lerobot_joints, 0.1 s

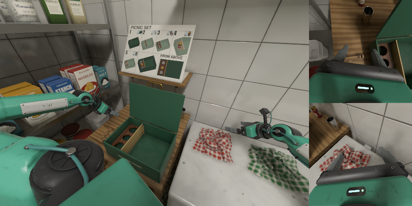R joints 78 17 -87 67 -76 33 -30, 776 75 125, 34 75 -57, 91 -42 0, 110. L joints 74 129 -91 122 -82 34 -8, 323 647 157, 64 3 -77, 6 -100 1, 74. Torso joints 650. Base. Head 46 34. Camera 114 64 609, 57 59 -57, 72 -70 0
{"right_j1.pos": 78.3, "right_j2.pos": 17.2, "right_j3.pos": -87.4, "right_j4.pos": 66.7, "right_j5.pos": -75.9, "right_j6.pos": 32.9, "right_j7.pos": -29.7, "right_grip.pos": 100, "left_j1.pos": 73.9, "left_j2.pos": 129.4, "left_j3.pos": -91.2, "left_j4.pos": 121.9, "left_j5.pos": -82.4, "left_j6.pos": 33.7, "left_j7.pos": -8.3, "left_grip.pos": 67, "t1.pos": 650.1, "forward.pos": 0.0, "left.pos": 0.0, "turn_left.pos": 0.0, "pan.pos": 45.8, "tilt.pos": 34.4}

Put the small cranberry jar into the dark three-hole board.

{"right_j1.pos": 78.2, "right_j2.pos": 17.2, "right_j3.pos": -87.4, "right_j4.pos": 66.7, "right_j5.pos": -76.0, "right_j6.pos": 32.9, "right_j7.pos": -29.8, "right_grip.pos": 100, "left_j1.pos": 75.0, "left_j2.pos": 124.4, "left_j3.pos": -92.6, "left_j4.pos": 116.9, "left_j5.pos": -82.6, "left_j6.pos": 33.4, "left_j7.pos": -9.1, "left_grip.pos": 67, "t1.pos": 651.1, "forward.pos": 0.0, "left.pos": 0.1, "turn_left.pos": 0.0, "pan.pos": 45.8, "tilt.pos": 34.4}
